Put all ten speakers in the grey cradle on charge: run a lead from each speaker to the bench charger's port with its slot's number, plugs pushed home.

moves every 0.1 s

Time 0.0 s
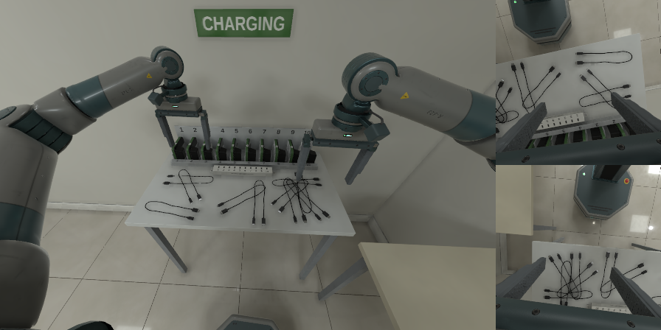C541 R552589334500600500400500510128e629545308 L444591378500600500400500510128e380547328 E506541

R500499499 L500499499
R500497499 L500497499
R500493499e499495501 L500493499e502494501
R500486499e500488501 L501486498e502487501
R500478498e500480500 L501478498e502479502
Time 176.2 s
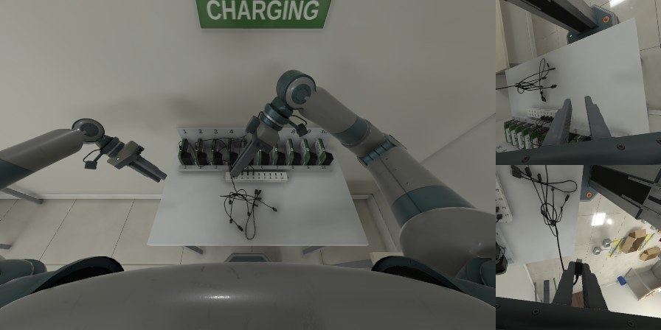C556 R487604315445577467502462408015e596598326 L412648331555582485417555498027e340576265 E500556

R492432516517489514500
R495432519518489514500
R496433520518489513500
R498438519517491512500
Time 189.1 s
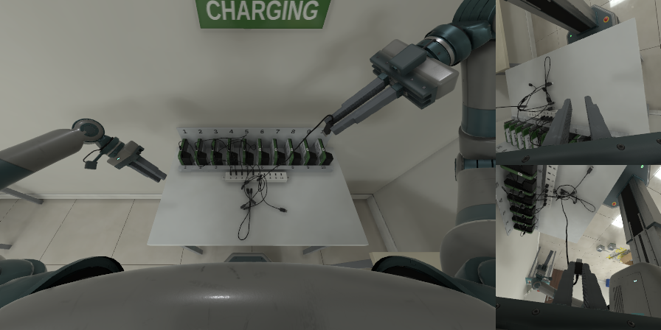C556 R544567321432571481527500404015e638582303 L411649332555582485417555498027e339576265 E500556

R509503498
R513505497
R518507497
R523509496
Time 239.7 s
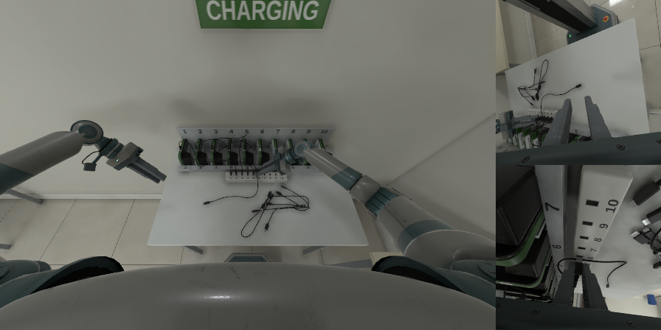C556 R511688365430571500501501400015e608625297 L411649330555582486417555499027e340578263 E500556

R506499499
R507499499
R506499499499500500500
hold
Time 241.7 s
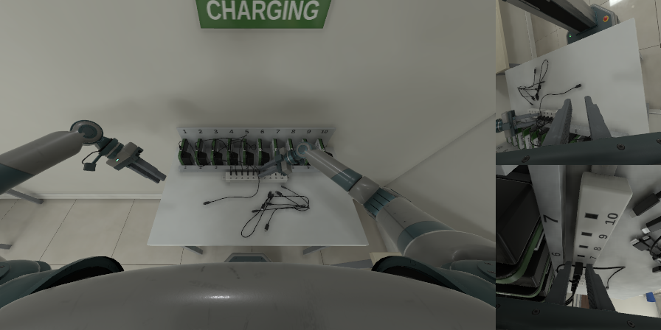C556 R513690365429570499501500400028e607626296 L411649330555582486417555499027e340578263 E500556

R504496498
R508492499
R516484500
R526475500
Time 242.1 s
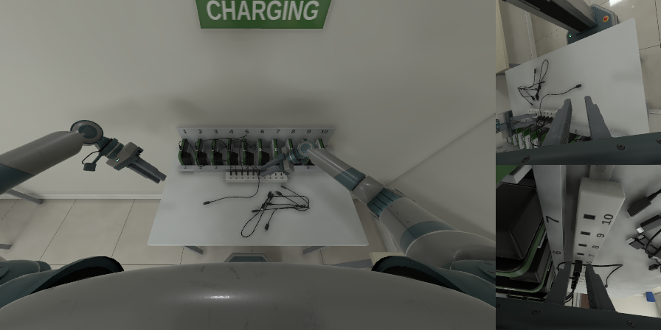C556 R515688365429570499501500400028e609625296 L411649330555582486417555499027e340578263 E500556

R535465499
R539459498498501500500
R534457496494505501500
R524458493489509500500
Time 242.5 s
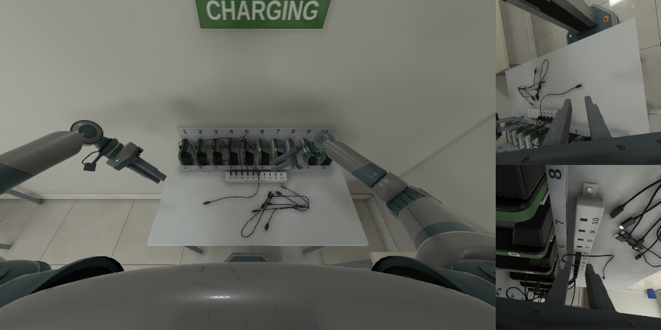C556 R528674365429570499497496400028e620618294 L411649330555582486417555499027e339578263 E500556

R505464489482515500500
R489470486477519500500e507489505
R474479482474523499500
R466485481473524499497
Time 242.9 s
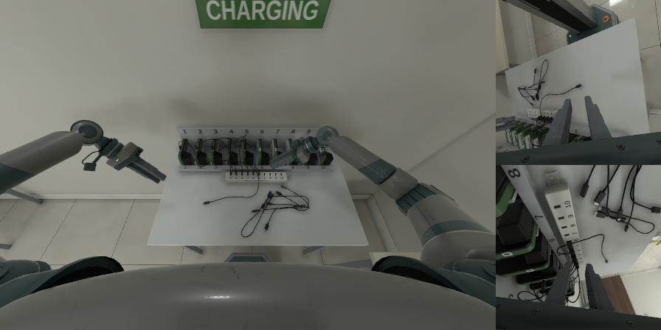C556 R524664360429571497474470408028e624614294 L411649331555582486417555499027e339578263 E500556

R461490480472525499500
R459492480471525499500
R458494480471525498500
R458496480472525498500
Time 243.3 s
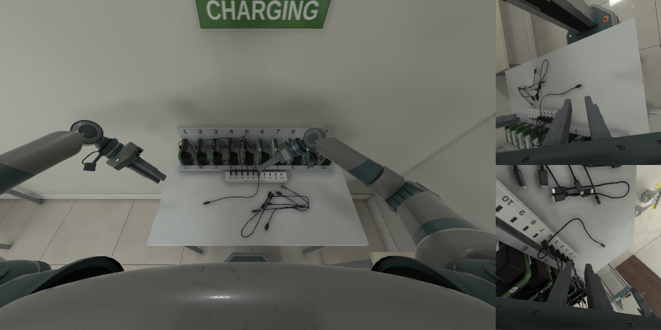C556 R510662353430571494449444435025e619617297 L411649331555582486417555499027e339578263 E500556

R458497481472526498500
R458498481472526498500
R458498481472526497500
R459499481472525497500
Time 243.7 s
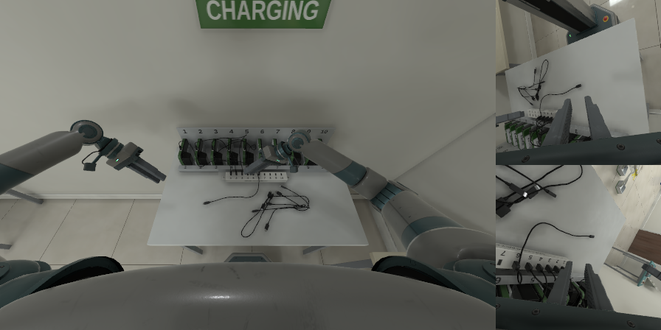C556 R495661347430571492432431475025e610621300 L411649331555582486417555499027e340578263 E500556

R459501481472525497500
R459502481472525497500
R458502481472526496500
R458502482472526496500
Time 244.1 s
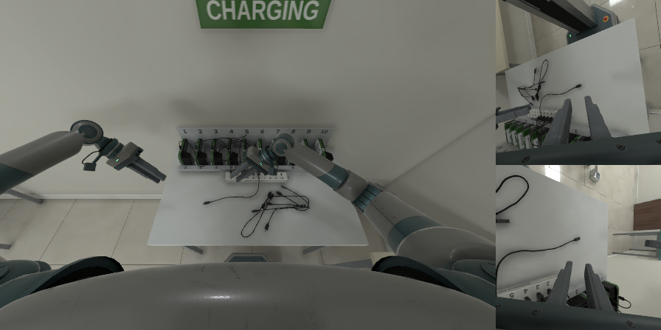C556 R480662341431571489428433520025e599627301 L411649330555582486417555499027e340578263 E500556

R458504482472526496500
R458505482472526495500
R459507482472526495500
R459507482473526495500
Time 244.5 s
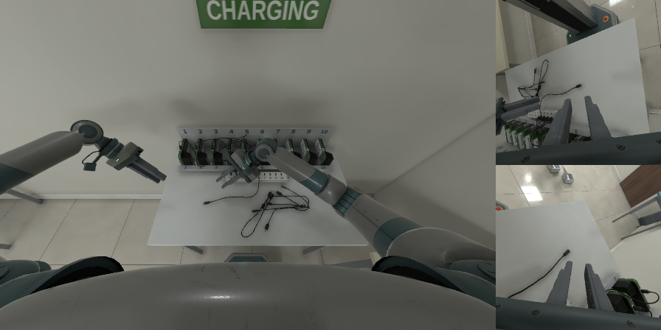C556 R466665335431571486438452562025e585633301 L411649331555582486417555499027e340578263 E500556

R460510483473526495500
R461513483473525494500
R465519484473525494500
R469525485475523494500
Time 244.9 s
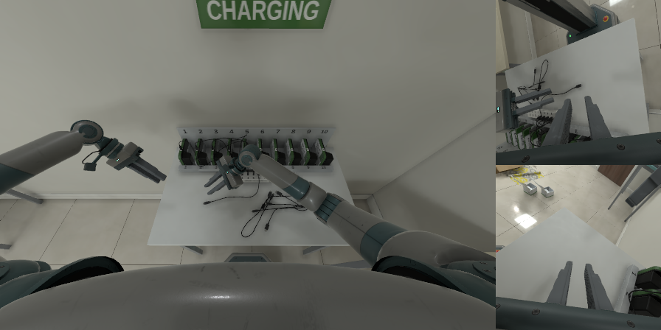C556 R452670329432571483458481589025e571639297 L412649331555582486417555499027e340578263 E500556

R476535489480520495500e472513484
R483542492485515497500
R491545495491510498500
R497541497495505499500
